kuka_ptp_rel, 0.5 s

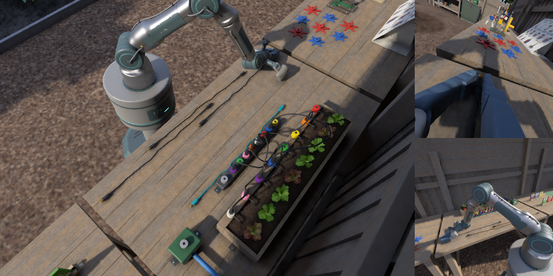R joints -48 49 101 120 49 21, 385 640 19, -5 92 -39, 99 10 9, 14. Torso joints 66. Base. Camera 944 -373 987, -38 34 -86, 68 73 -1

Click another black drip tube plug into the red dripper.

PTP_REL {A1 3.73, A2 -5.55, A3 -5.78, A4 -30.64, A5 -3.12, A6 20.81}
GRIP(9.2)
